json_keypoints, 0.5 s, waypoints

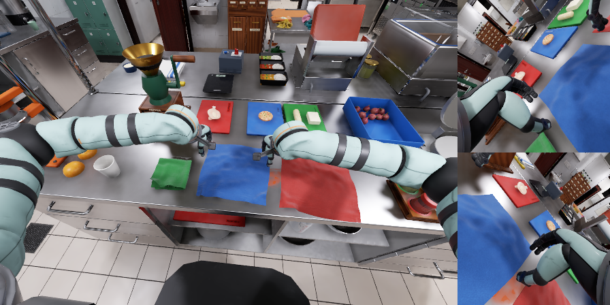R 491 -82 962, 0 0 -100, 99 14 0, 46, tips 13 10 104, 18 69 105, 4 69 105. L 497 128 983, 0 0 -100, -99 13 0, 46, tips 13 -10 105, 18 -68 105, 3 -69 105. Base. Head 6 46. Camera 110 6 1425, 64 7 -76, 10 -100 -1
{"right": {"points": [491.0, -81.9, 1082.3, 458.0, -86.6, 962.4, 523.5, -77.3, 962.3], "thumb": [12.6, 10.3, 104.2], "index": [18.0, 68.7, 105.5], "middle": [3.5, 69.1, 105.1]}, "left": {"points": [497.6, 127.9, 1102.5, 464.6, 132.1, 982.6, 529.9, 123.7, 982.4], "thumb": [12.6, -10.2, 104.5], "index": [17.9, -68.3, 105.0], "middle": [3.4, -69.0, 105.3]}, "base": [0.0, 0.0, 0.000], "head": [0.098, 0.799]}

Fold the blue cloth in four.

{"right": {"points": [490.4, -87.7, 993.1, 457.7, -87.3, 872.8, 524.9, -88.5, 873.3], "thumb": [12.7, 10.1, 104.2], "index": [18.0, 69.7, 105.5], "middle": [3.6, 68.6, 105.1]}, "left": {"points": [500.7, 137.4, 992.3, 468.4, 139.1, 872.0, 535.3, 135.4, 872.6], "thumb": [12.6, -9.2, 104.5], "index": [17.9, -68.4, 105.0], "middle": [3.4, -68.6, 105.3]}, "base": [0.0, 0.1, 0.000], "head": [0.100, 0.799]}
